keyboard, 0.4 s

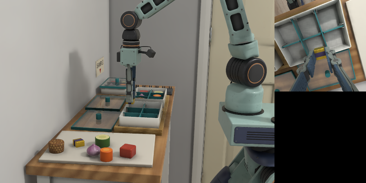R -20 345 1335, 0 100 0, -20 0 -98, 27. Base. Camera 459, 0 24 97, 100 -1 0

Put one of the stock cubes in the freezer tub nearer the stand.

> d48 f3 w85 q2 x4
